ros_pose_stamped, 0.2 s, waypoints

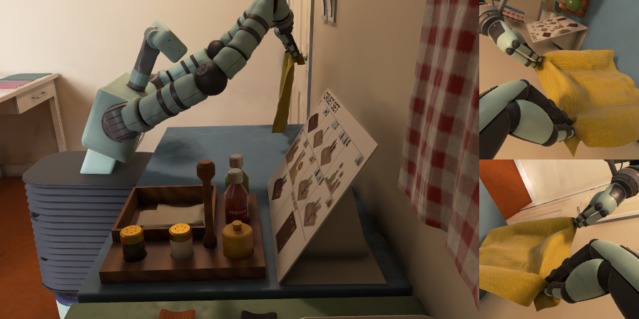R 692 -93 309, 45 -3 -89, 9 100 2, 0, tips 14 32 105, 19 41 105, 4 40 106. L 695 89 305, 44 2 -90, -8 100 -1, 0, tips 13 -31 105, 17 -40 105, 6 -40 106. Base. Camera 503 -1421 482, 0 93 -37, 100 -1 -2
right_pose: {position: {x: 0.6925, y: -0.0933, z: 0.3088}, orientation: {x: 0.046, y: 0.972, z: -0.003, w: 0.230}}
right_gripper: {position: 0.0000}
right_thumb: {thumb_x: 0.0136, thumb_y: 0.0322, thumb_z: 0.1054}
right_index: {index_x: 0.0192, index_y: 0.0415, index_z: 0.1053}
right_middle: {middle_x: 0.0042, middle_y: 0.0395, middle_z: 0.1061}
left_pose: {position: {x: 0.6952, y: 0.0889, z: 0.3049}, orientation: {x: -0.039, y: 0.973, z: 0.003, w: 0.226}}
left_gripper: {position: 0.0000}
left_thumb: {thumb_x: 0.0133, thumb_y: -0.0312, thumb_z: 0.1050}
left_index: {index_x: 0.0173, index_y: -0.0396, index_z: 0.1047}
left_middle: {middle_x: 0.0065, middle_y: -0.0397, middle_z: 0.1060}
base: {forward: 0.0000, left: 0.0000, turn_left: 0.000}

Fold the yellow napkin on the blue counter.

right_pose: {position: {x: 0.6916, y: -0.0951, z: 0.3203}, orientation: {x: 0.046, y: 0.972, z: -0.003, w: 0.232}}
right_thumb: {thumb_x: 0.0140, thumb_y: 0.0459, thumb_z: 0.1006}
right_index: {index_x: 0.0173, index_y: 0.0338, index_z: 0.1024}
right_middle: {middle_x: 0.0042, middle_y: 0.0346, middle_z: 0.1034}
left_pose: {position: {x: 0.6951, y: 0.0874, z: 0.3208}, orientation: {x: -0.036, y: 0.971, z: 0.002, w: 0.235}}
left_thumb: {thumb_x: 0.0156, thumb_y: -0.0534, thumb_z: 0.0955}
left_index: {index_x: 0.0161, index_y: -0.0267, index_z: 0.0984}
left_middle: {middle_x: 0.0038, middle_y: -0.0320, middle_z: 0.1016}
base: {forward: 0.0002, left: 0.0006, turn_left: 0.000}
